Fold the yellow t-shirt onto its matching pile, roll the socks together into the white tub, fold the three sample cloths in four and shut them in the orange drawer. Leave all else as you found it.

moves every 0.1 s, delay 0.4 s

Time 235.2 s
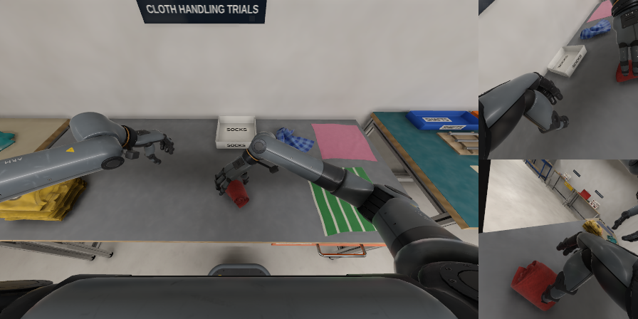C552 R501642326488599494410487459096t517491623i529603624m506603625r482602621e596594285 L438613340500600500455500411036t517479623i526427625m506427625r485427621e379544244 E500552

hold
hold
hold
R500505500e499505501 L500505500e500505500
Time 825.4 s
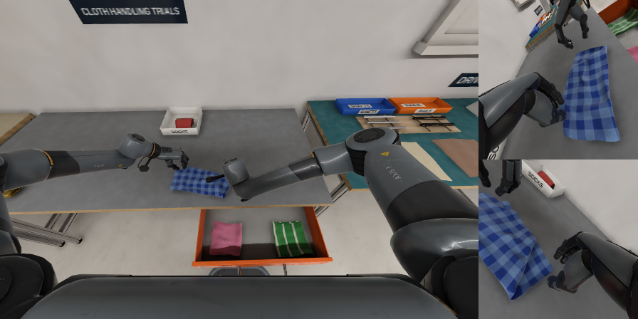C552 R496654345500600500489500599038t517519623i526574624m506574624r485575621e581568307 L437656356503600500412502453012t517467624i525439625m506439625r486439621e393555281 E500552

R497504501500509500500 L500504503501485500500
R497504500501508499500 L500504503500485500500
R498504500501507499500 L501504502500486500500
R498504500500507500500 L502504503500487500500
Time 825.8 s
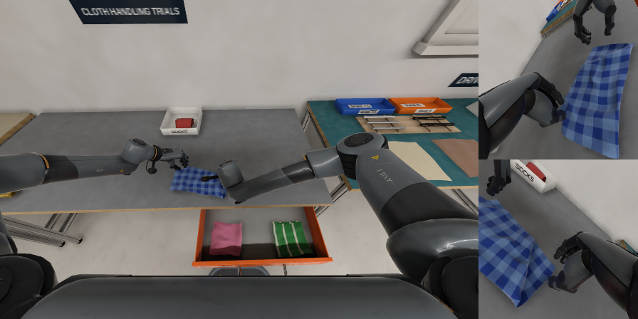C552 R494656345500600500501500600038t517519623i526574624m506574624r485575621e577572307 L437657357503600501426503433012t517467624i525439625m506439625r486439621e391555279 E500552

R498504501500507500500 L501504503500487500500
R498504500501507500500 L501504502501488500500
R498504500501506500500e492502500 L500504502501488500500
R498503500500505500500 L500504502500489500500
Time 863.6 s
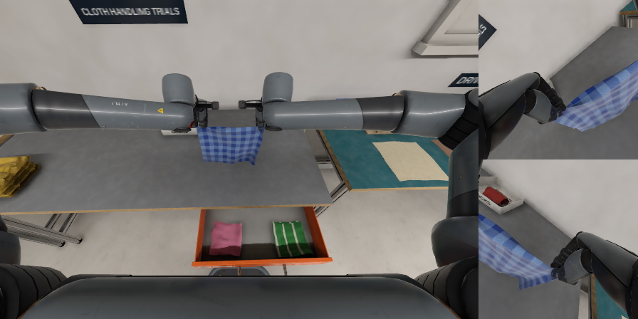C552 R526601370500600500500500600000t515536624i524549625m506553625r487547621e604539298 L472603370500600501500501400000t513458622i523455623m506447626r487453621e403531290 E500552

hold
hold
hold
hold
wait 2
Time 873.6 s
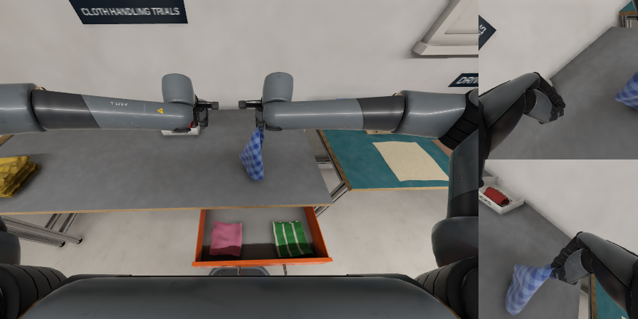C552 R526600370500600500498500600000t515537624i524550625m506553625r487547621e605539297 L472603369500600501498501400000t515459623i524448625m506448625r487448621e402531289 E500552

R502488497500490500500 L493509494500511500500t501504500
R502488497500489500500 L493509494499512500500
R502489497500489500500 L494510494499512499500i500499500e495498493
R502489497500489500500 L495510494500512499500
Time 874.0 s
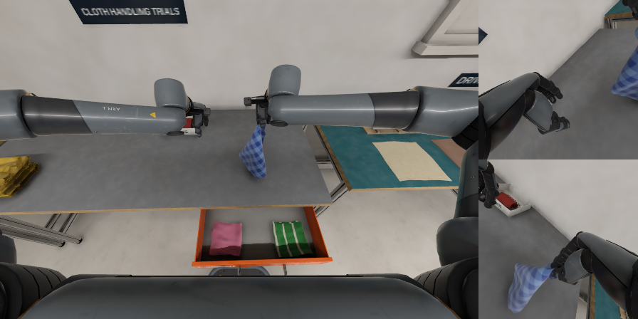C552 R527596369500600500487500599000t515537624i524549625m506553625r487547621e607537295 L469606368500600500486500401051t516487624i527420626m506421625r484419622e399532286 E500552

R502490497500488500500 L496510494500512500500
R503490498500488501500 L497511494500513500500
R502490498500488501500 L498511494500513500500
R503490497500488500500 L498511494500513500500
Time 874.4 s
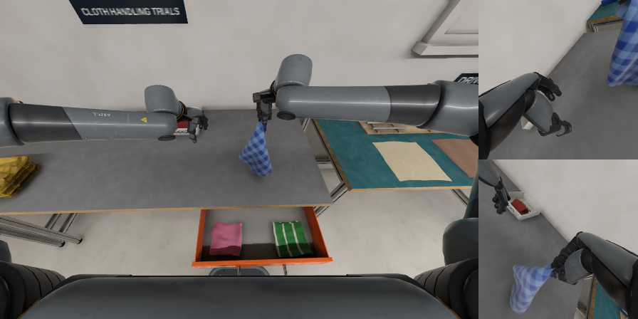C552 R528591367500600500471500596000t515537624i524549625m506553626r487547621e610535292 L466610365500600499469500405060t517492624i527416624m506415624r484416621e396532283 E500552

R503491497500488500500 L499511494500513500500
R503492497500488500500 L499511494500513500500
R503492497499488500500 L499510494500513500500
R502493497499489500500 L499510494500513500500
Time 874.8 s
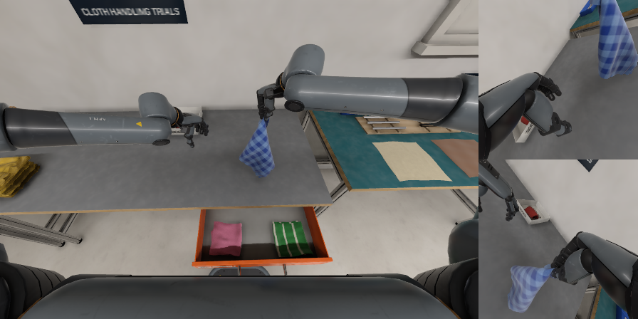C552 R528587366500600501455499589000t515537624i524549625m506553626r487547621e613533289 L465615362500600500452500412060t517491624i527415625m506415624r484415621e394532281 E500552

R502493498500489500500 L499510495499512500500
R502494498500489500500e501496498 L500510495499511501500e506495505
R503495498500490500500e500495498 L500510495500511501500
R503496498500491500500 L500509495500511500500
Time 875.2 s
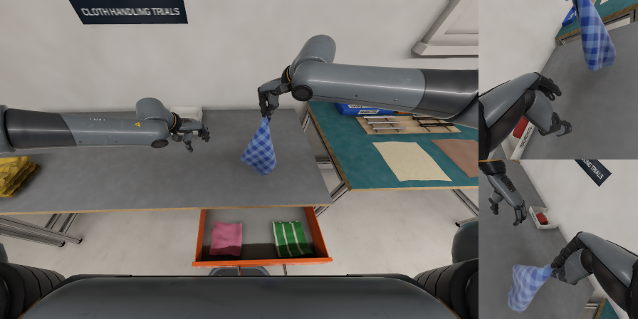C552 R530583365500600500439500579000t515537624i524549625m506553626r487547621e614532287 L465619360500600500435500424060t517491624i527415625m506415624r484415621e395532281 E500552

R502496498500492500500 L500508496500510500500
R501497498499492500500 L500507496500509500500
R501498499499493500500 L500506497499508500500
R501499499500494500500 L500506498499506500500
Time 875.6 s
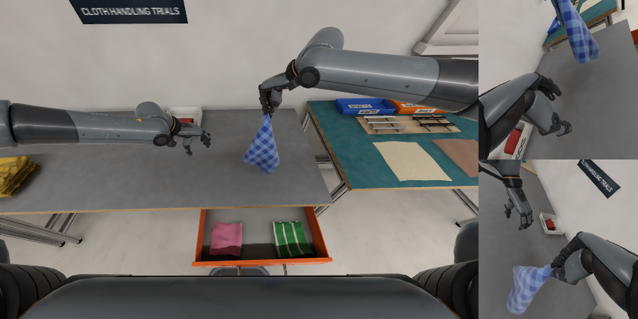C552 R531580364500600501427500569000t515537624i524549625m506553626r487547621e615530286 L464624357500600500423500436060t517491624i527415625m506415624r484415621e396530282 E500552

L500503499500504500500
R501499499500499500500i499490496
hold
Rt504518494 L500500499
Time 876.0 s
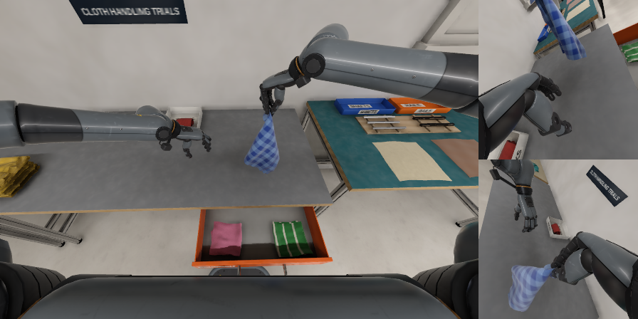C552 R531579363500600500420500560000t514537624i524549625m506553626r487547621e615530286 L464627356500600500415500447060t517491624i527415625m506415624r484415621e397533284 E500552

hold
hold
hold
hold
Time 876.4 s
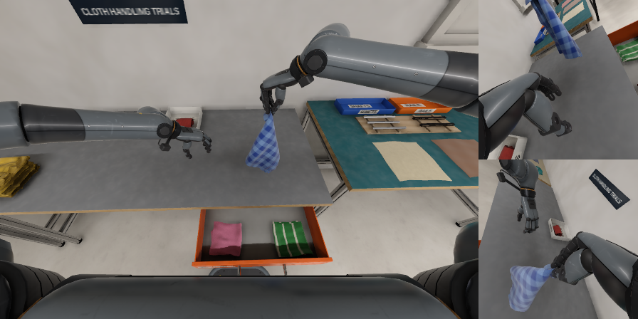C552 R532579363500600500418500557000t514537624i524549625m506553626r487547621e615531286 L464628356500600500413500450060t517491624i527415625m506415624r484415621e396534284 E500552

hold
hold
hold
hold
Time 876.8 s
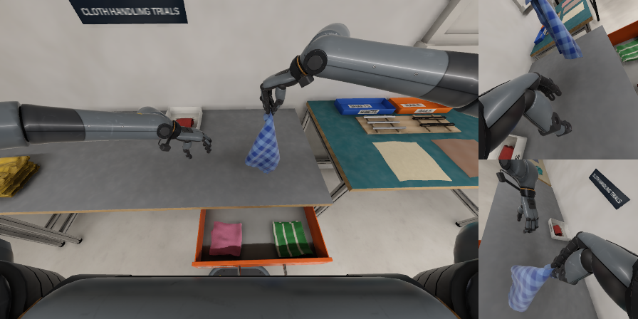C552 R532579363500600500418500557000t514537624i524549625m506553626r487547621e615531286 L464628356500600500413500450060t517491624i527415625m506415624r484415621e397534284 E500552

hold
R500500500
hold
hold
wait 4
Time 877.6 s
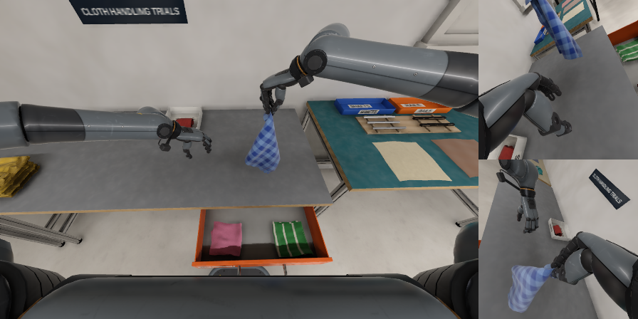C552 R532579363500600500418500557000t514537624i524549625m506553626r487547621e615531286 L464628356500600500413500450060t517491624i527415625m506415624r484415621e397534284 E500552

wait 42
R500500499500497500500
R499500498500495500500 L500500500501500499500
R499500498500494500500 L500500500501501498500
R499499498500493500500
R499499498500493500500 L499500499501501499500
R499499498500492500500 L500500499501501498500
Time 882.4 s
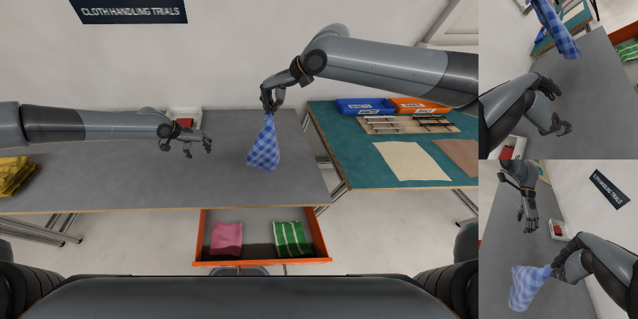C552 R532579363500600500417500556000t514537624i524549625m506553626r487547621e615531286 L464628356500600500413500450060t517491624i527415625m506415624r484415621e397534284 E500552

R499500497500491500500 L500500500501501498500
R499499497500491500500 L500500500501501498500
R499500497499491500500 L500500500501502498500
R499500497499490500500 L500499500502502497500
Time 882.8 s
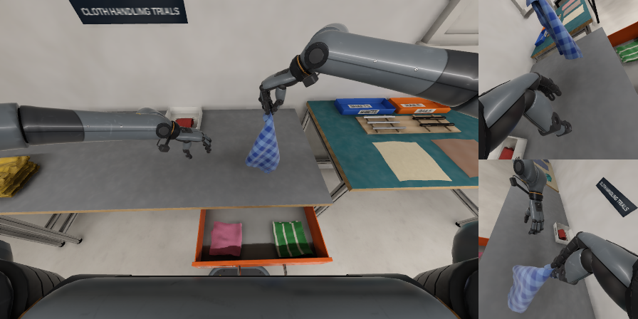C552 R531579362500600501412500547000t514537624i524549625m506553626r487547621e614532287 L464628356502600501413502451060t517491624i527415625m506415624r484415621e396534283 E500552

R499499497500490500500
R498499497500490500500 L499500499501501498500
R498499497500489500500 L499500499501501497500
R499500497500489500500 L499500500501502497500
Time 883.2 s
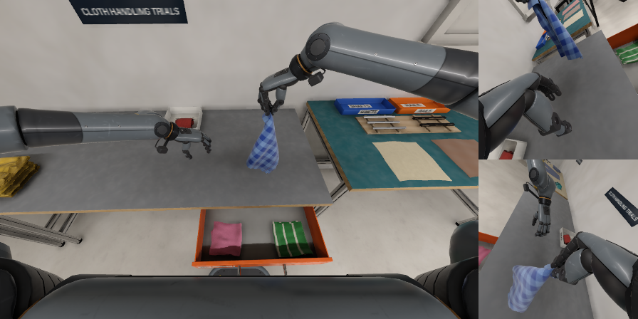C552 R531579361500600500406500535000t514537624i524549625m506553626r487547621e614533288 L464628356505600503412506453060t517491624i527415625m506415624r484415621e395536282 E500552

R499500497499489500500e495500505 L500500500502502497500
R498500496499488500500 L500500500502501497500
R498499496500488500500 L500500500501501497500
R499499496500488500500 L499500500501502497500
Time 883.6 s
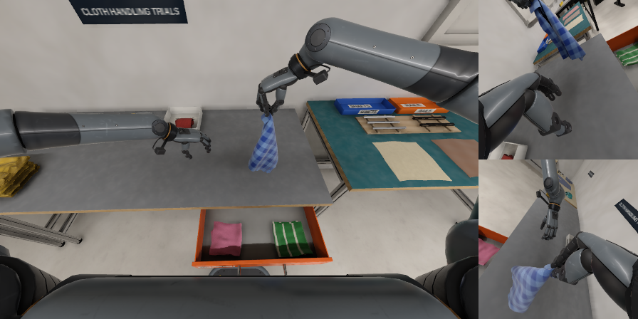C552 R530579360500600500402500519000t514537624i524549624m506553626r487547621e612535290 L464628356509599504412510454060t517491624i527415625m506415624r484415621e393538281 E500552

R499499497500488500500 L500500499501502497500
R499500497500488500500 L500500499501501497500
R498500496500488500500 L499500500501501497500
R499499496500488500500 L499499500502502497500
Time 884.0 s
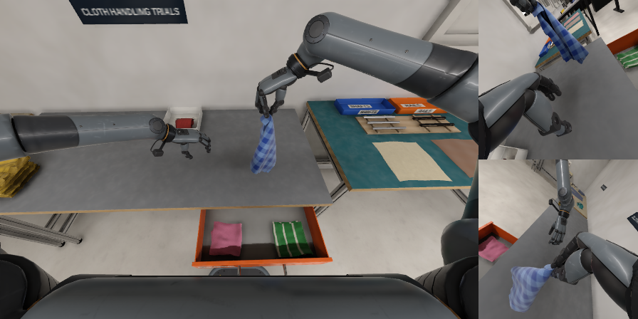C552 R530579358500600500400500502000t514537624i524549624m506553626r487547621e610536293 L464628356513599507411515457060t517491624i527415625m506415624r484415621e392540280 E500552

R498499496500488500500
R498499497500488500500 L500500499501501497500
R498500496500488500500 L500500500501502497500
R499500496499488500500e492498505 L499501500501502497500
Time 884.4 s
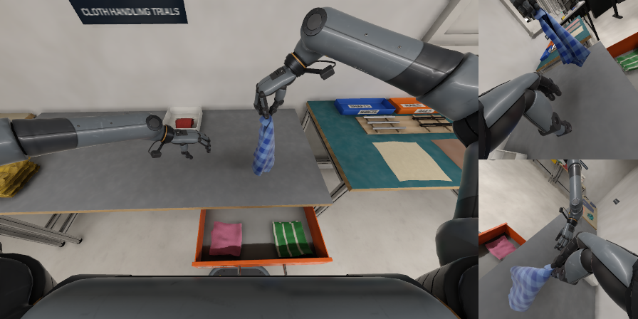C552 R529579357500600500401500484000t514537624i524549624m506553626r487547621e607537295 L464628356518598508411520459060t517491624i527415625m506415624r484415621e391543279 E500552

R499500497499488500500e491498506 L499500500501501497500
R499499497500489499500 L499500499501501497500
R498499496500489499500 L500499499501501497500
R498499496500489500500 L500500499501501497500
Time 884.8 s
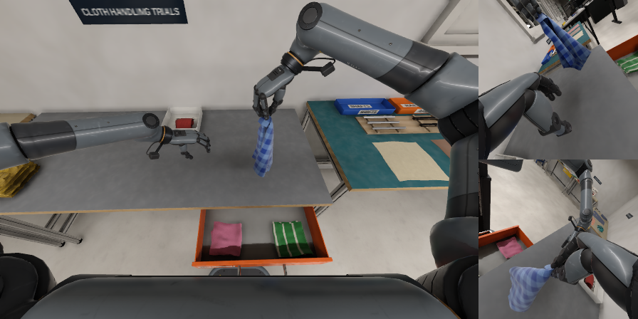C552 R528578355500600500406500466000t514537624i524549624m506553626r487547621e604539298 L464628356522597509411524461060t517491624i527415625m506415624r484415621e390545278 E500552

R499499497500490500500 L500500500501501497500
R499500497500490500500 L500500500501501498500
R499500497500490500500 L500500500501501498500
R499500497500491500500 L500500500501501498500
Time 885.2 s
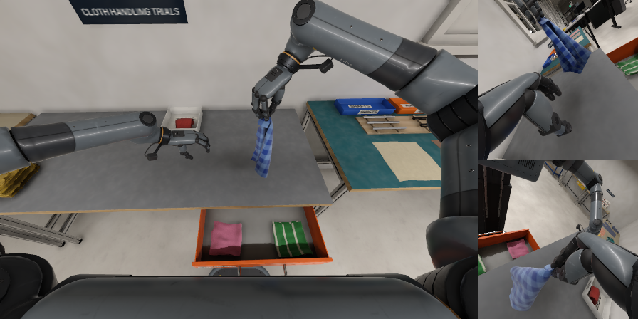C552 R528578354500600500413500450000t514537624i524549624m506553626r487547621e601538300 L464628355526596511411528463060t517491624i527415625m506415624r484415621e390547276 E500552

R499499498500492500500 L500500500501501498500
R499499498500492500500 L500500500501501498500
R499500497500492500500 L500500500501501498500
R499500498500493500500 L499500499500501498500
